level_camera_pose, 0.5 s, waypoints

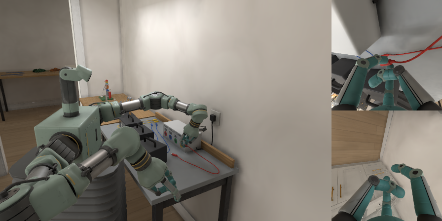R 25 470 578, 56 82 11, 80 -57 15, 31, tips 0 28 102, 19 10 146, -18 10 147. L 122 599 1181, -28 93 22, 77 36 -53, 18, tips 0 -28 102, 9 0 142, -14 2 143. Base. Camera 685, 0 31 95, 100 -1 0
R506617394556582511580443515031t500500500i500500500m500500500 L531650545472593522577536447018t500500500i500500500m500500500 B500500500

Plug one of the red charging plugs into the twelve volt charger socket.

Rt500500499i499500499 L523636556492594532544532416017i477503486m519502490
